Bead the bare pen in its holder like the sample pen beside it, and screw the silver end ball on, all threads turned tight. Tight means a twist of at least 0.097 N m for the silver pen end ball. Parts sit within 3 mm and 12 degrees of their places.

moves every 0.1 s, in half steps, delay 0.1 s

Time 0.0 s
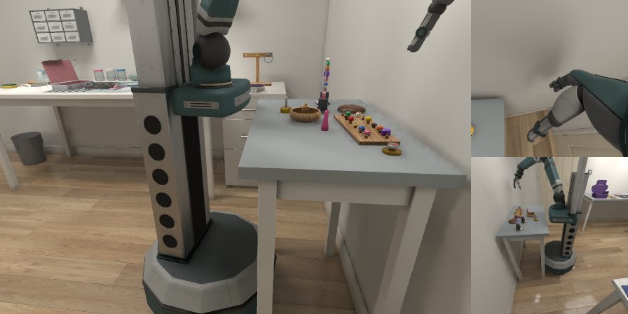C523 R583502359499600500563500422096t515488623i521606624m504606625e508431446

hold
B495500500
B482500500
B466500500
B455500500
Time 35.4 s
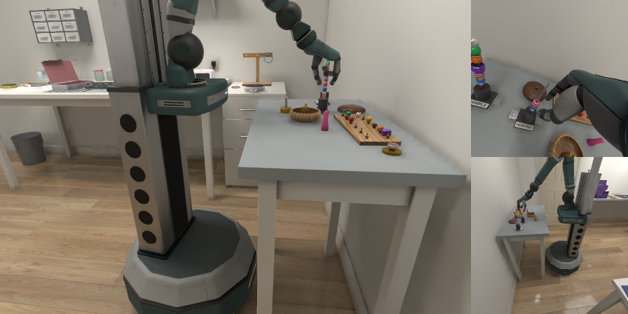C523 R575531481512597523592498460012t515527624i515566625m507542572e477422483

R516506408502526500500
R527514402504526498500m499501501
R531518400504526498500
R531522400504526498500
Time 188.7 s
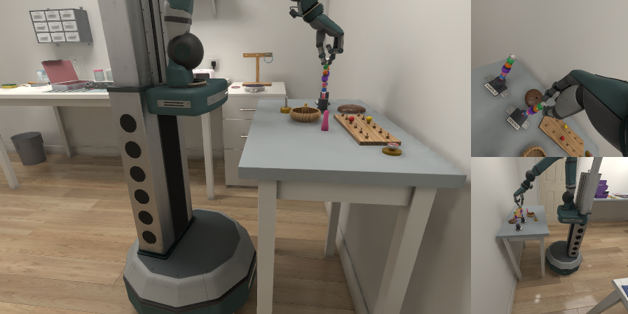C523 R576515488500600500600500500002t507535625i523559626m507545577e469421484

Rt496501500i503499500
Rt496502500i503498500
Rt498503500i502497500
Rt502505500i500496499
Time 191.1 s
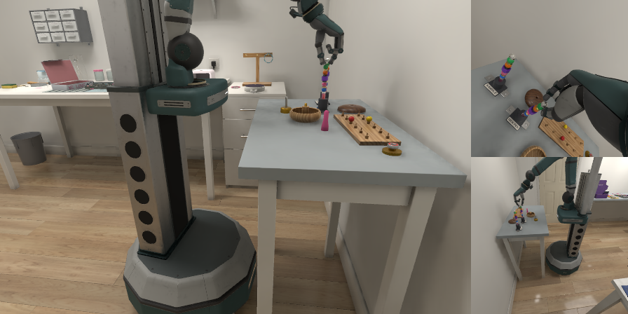C523 R576515488500600500600500500007t511531625i520563626m507545577e469421484

Rt504499500i496501500m500499498
hold
Rt505498500
Rt502507500i499494500
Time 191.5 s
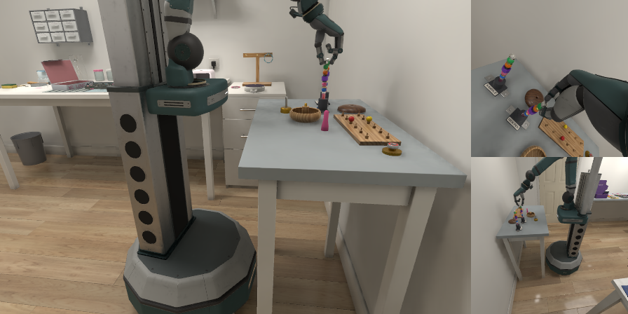C523 R576515488500600500600500500008t514531625i516563626m507544575e469421484

Rt501506500
Rt500506500i500493500
Rt500503499i500496499
Rt501507497i501493497m500500497
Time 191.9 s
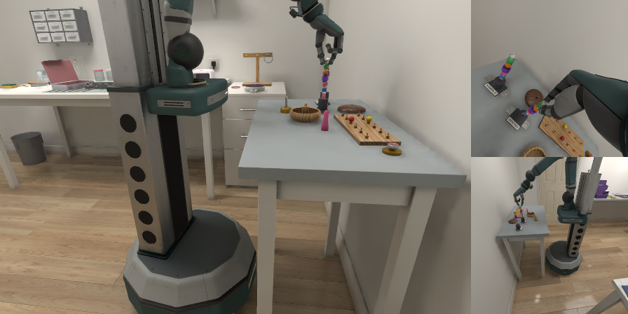C523 R576515488500600500600500500002t515534625i515560627m507544575e469421484

hold
Rt501509498i501492498m500500497
Rt500508498m500500497
hold
Rm500500497
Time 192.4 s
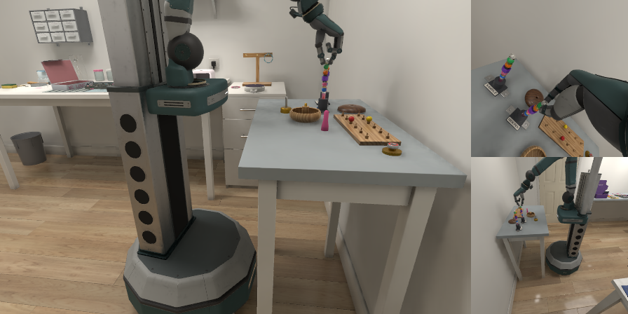C523 R576515488500600500600500500001t515535625i516559626m507544571e469421484

hold
Rt501507498m500500497
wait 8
Rt501505499i501495499m500500501
Rt500498500i500502500m500500502
Rt499495500i500505500m500500503
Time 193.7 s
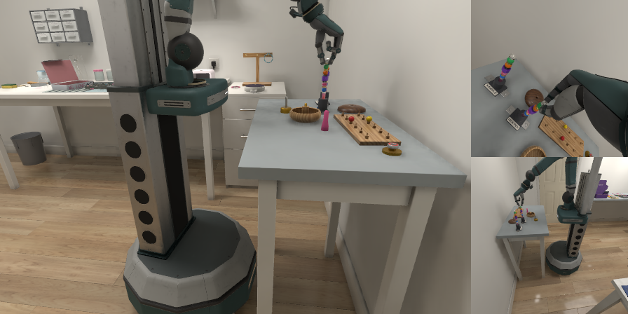C523 R576515488500600500600500500002t515534625i516559626m507544567e469421484

Rt496496500i503504500m500500503
Rt492500500i508501500
Rt489504500i510496500m500500502
Rt491506500i509494500m500500502
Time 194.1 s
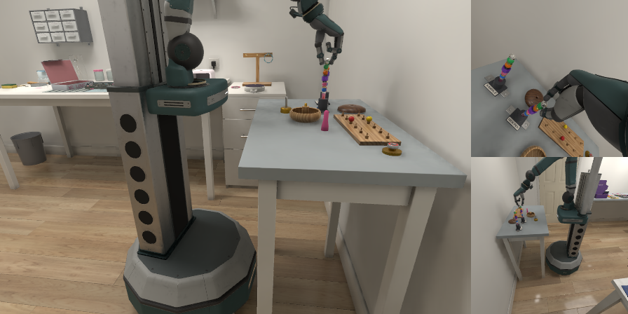C523 R576515488500600500600500500007t509531625i521562626m507544570e469421484

Rt496507500i503494500
Rt502507499i498493499
Rt506508499i495492498m500500501
Rt507505500i496495499
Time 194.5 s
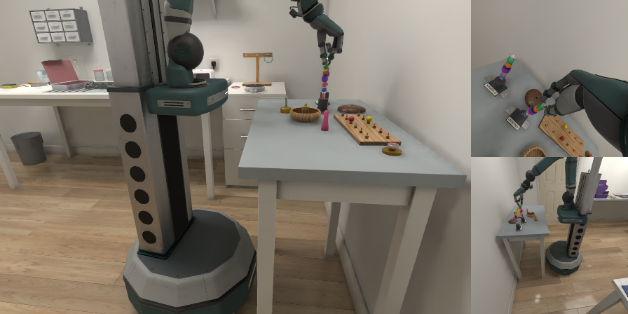C523 R576515488500600500600500500000t504539625i525555626m507544572e469421484

Rt506503500
Rt506503500m500500501
Rt507503499i498496498
Rt507503499i496496498
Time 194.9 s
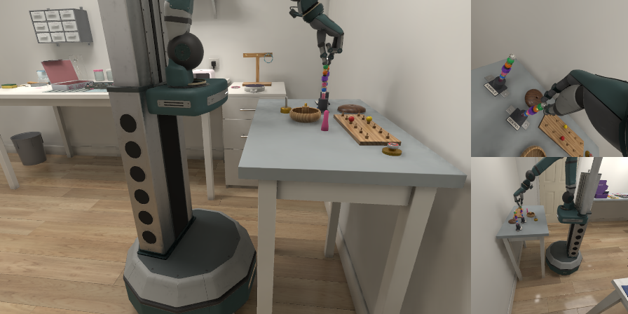C523 R576515488500600500600500500000t506539625i523555627m507544573e469421484

Rt508503499
Rt509504498i496496498
Ri497496498
Rt507505498
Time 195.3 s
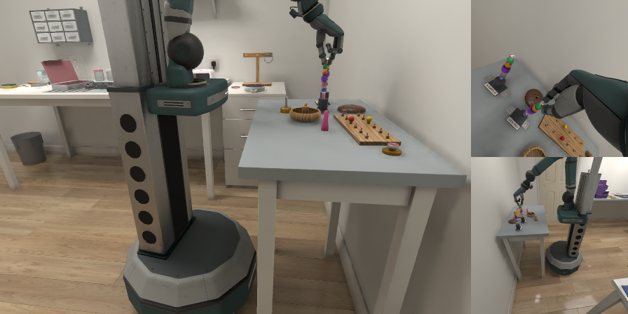C523 R576515488500600500600500500000t511537624i518556626m507544574e469421484

Rt504497500i498502500
Rt503495501i498505501
Rt503493501i499507501
Rt500495500i501505500
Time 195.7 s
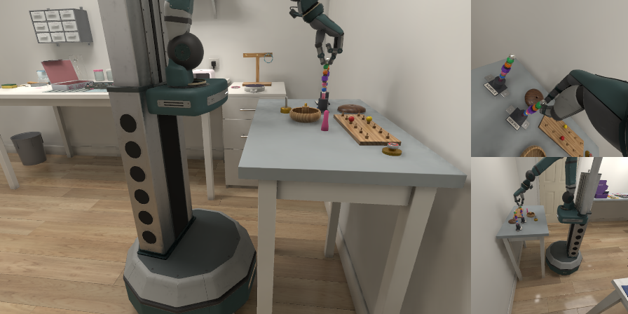C523 R576515488500600500600500500003t515534625i515560626m507544574e469421484

Rt494498500i506502500
Rt489502500i510498500
Rt488506500i510495500
Rt493507500i506493500
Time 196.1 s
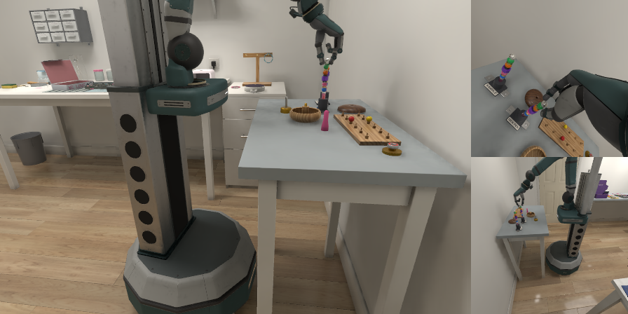C523 R576515488500600500600500500006t507531625i523562627m507544574e469421484

Rt500507499i501493499
Rt505508499i497492498
Rt506507499i495493498
Rt506504500i496496499
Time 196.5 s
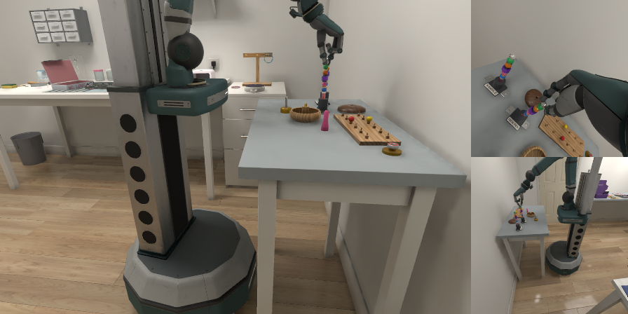C523 R576515488500600500600500500000t505539624i526554626m507544574e469421484

R500500500t506503500
Rt507503500i498497499
Rt507503499i497496498
Rt508503499i496496498
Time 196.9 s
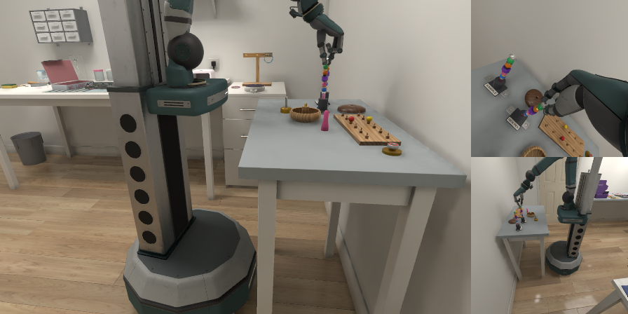C523 R576515488500600500600500500000t507538625i523556627m507544574e469421484

Rt508504498i495496498
Rt508505498
Rt508506498
Ri499494498
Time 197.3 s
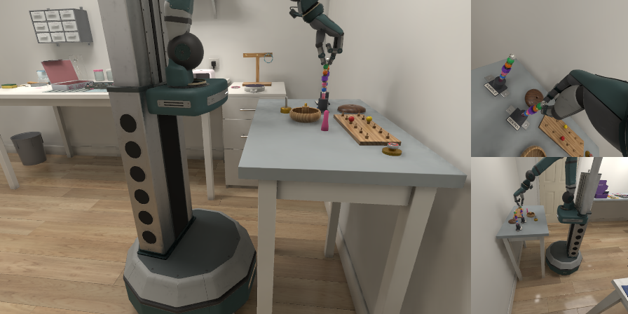C523 R576515488500600500600500500000t512536625i517558626m507544574e469421484

Rt503498500i499502500
Rt502494500i499505500
Rt501494500i500506500
Rt496497500i503503500
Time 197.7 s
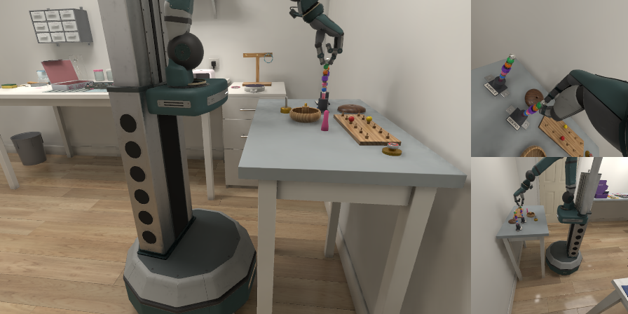C523 R576515488500600500600500500005t515532624i516561626m507544574e469421484

Rt491501500i508500500
Rt488505500i511496500
Rt491507500i508494500
Rt497507500i503493500
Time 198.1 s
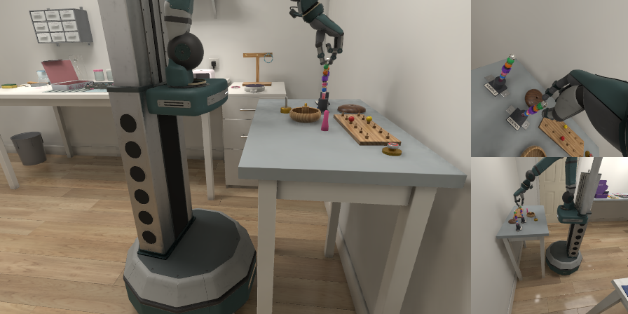C523 R576515488500600500600500500004t505533625i525561626m507544574e469421484

Rt503507500i498493499
Rt506507499i496492498
Rt506504500i496495499
Rt506503500i497496499
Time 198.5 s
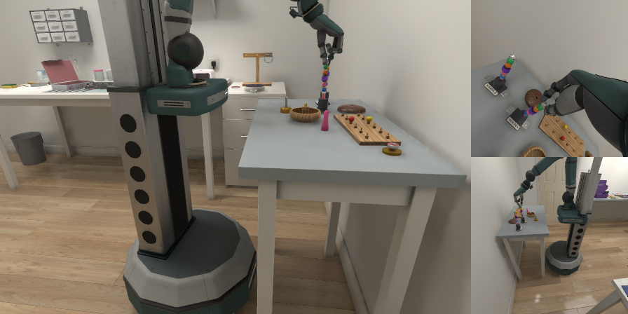C523 R576515488500600500600500500000t505539625i525555626m507544574e469421484

Ri497496499
Rt507503499i497497498
Ri496497498
Rt508503498i496496498
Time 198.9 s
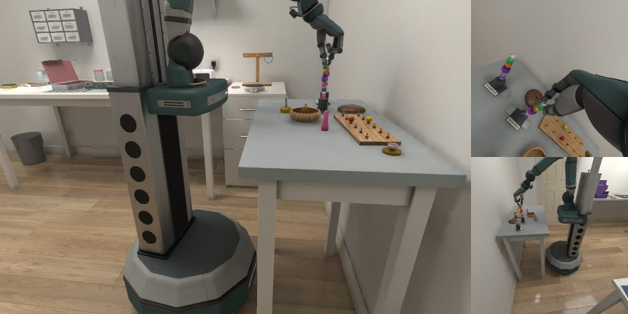C523 R576515488500600500600500500000t507538625i522556626m507544574e469421484

Rt508504498i496496498
Ri497496499
Rt507504499
Rt504497501i499503501
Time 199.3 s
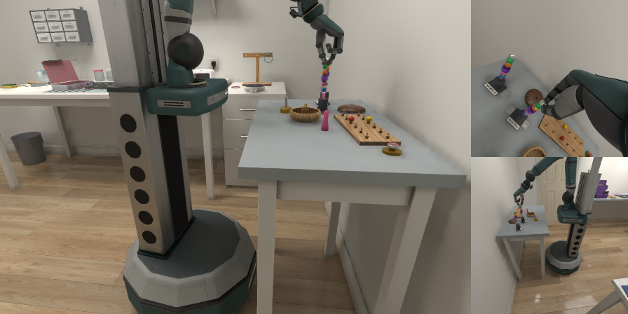C523 R576515488500600500600500500000t512538624i516556626m507544574e470421484

Rt503493501i499506501
Rt503492500i499507500
Rt499495500i502504500
Rt493499500i507501500
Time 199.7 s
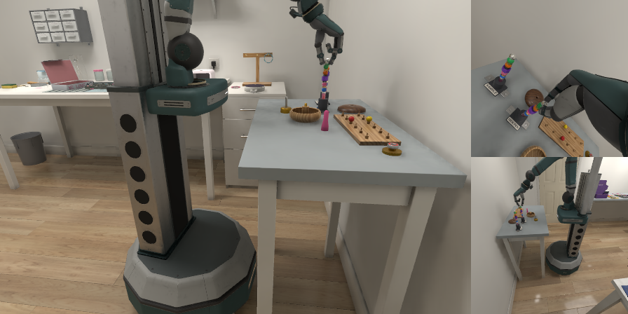C523 R576515488500600500600500500006t515531624i515562626m507544574e469421484

Rt488503500i510497500
Rt489506500i510495500
Rt494507500i505494499
Rt501508500i500493499
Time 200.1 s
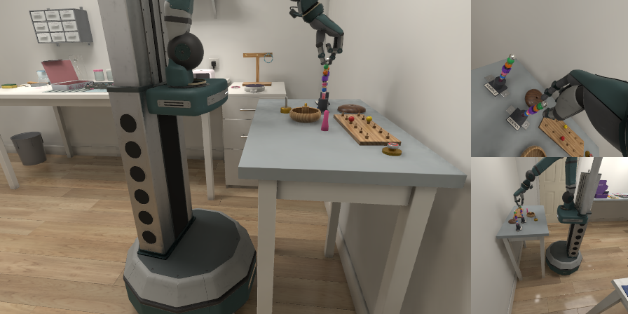C523 R576515488500600500600500500002t503534625i527559627m507544574e469421484

Rt506508499i496492498
Rt507507499i496493499
Rt506503500i497496499
Ri497496499
